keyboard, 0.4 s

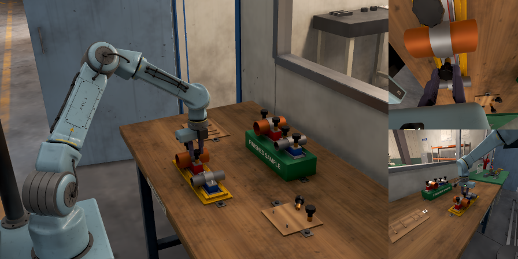R -19 677 1332, 0 100 0, 90 0 44, 24. Base. Camera 774, -2 41 91, 100 6 0

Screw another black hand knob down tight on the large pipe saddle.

> a1 s10 e51 x7
